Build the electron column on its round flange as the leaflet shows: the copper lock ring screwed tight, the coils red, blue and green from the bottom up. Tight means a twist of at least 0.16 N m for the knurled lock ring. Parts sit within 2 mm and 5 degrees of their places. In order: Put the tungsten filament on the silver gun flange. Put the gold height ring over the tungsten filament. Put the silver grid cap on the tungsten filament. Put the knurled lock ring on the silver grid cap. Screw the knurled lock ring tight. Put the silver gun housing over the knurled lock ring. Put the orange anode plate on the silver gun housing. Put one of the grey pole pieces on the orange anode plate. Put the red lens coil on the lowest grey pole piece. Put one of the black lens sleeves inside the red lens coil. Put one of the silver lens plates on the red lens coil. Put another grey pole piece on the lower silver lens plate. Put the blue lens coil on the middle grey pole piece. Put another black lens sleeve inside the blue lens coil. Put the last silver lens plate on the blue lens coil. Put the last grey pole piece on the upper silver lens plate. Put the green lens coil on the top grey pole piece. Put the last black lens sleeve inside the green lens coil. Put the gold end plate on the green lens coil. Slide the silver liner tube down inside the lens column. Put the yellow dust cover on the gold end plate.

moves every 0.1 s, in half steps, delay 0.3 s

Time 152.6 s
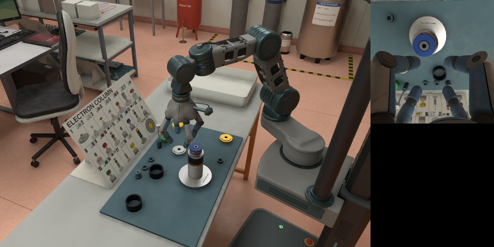C536 R493672461501600500407500463063t500459657i541500657m500541657r459500657e557598487

R447588507499488503500
R460590505499488503500e459548494
R474580502499490503500
R487562502501492502500
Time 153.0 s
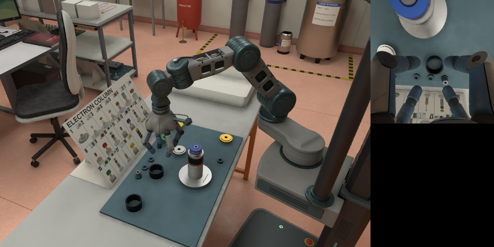C536 R478688463501600500411501455063t500459657i541500657m500541657r459500657e543606484

R496538500
R500516500
hold
hold
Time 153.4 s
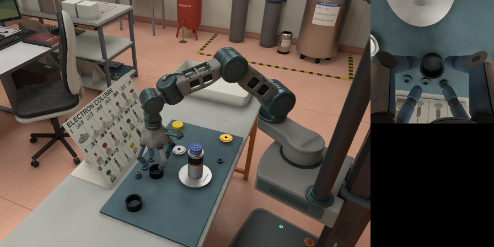C536 R473702463501600500414501449063t500459657i541500657m500541657r459500657e538613483

R498514501
R496528502
R496538502
R500538500t500503500i496500500m500496500r505500500
